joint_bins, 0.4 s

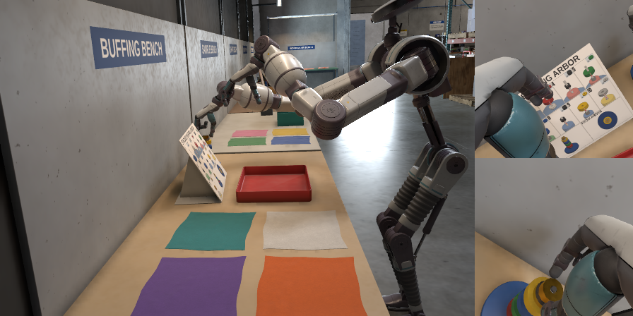R joints 83 15 -37 58 27 -72 21, 1005 -157 178, 0 -1 -100, 100 1 0, 20, tips 18 30 154, 26 88 155, 9 55 87. L joints 84 32 -39 106 41 -104 42, 776 151 376, 0 0 -100, -100 0 0, 119, tips 22 14 152, 30 -130 154, 6 -130 154. Torso joints 489. Base. Camera 615 2005 586, 10 -96 -24, -99 -9 -5

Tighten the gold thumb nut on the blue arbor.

128 128 128 128 128 128 128 2 120 138 128 137 118 128 128 128 128 128 128 128 128 128 128 128 255 128 128 128 128 128 128 128 128 128 128 128 128 128
